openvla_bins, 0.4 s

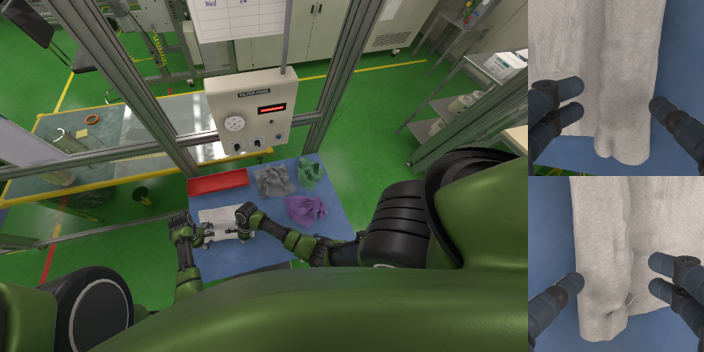R -122 279 931, -28 26 92, -15 -96 23, 52, tips 0 -35 146, 12 34 147, -12 34 147. L -274 297 921, 21 18 96, 14 97 -21, 52, tips 0 36 145, 12 -34 146, -12 -34 146. Base. Camera 1823, 0 -47 -88

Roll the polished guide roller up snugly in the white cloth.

127 136 143 128 132 128 105 128 128 128 128 128 128 128 128 128 128 136 142 126 126 129 106 128 128 128 128 128 128 128 128 128 128 128 128
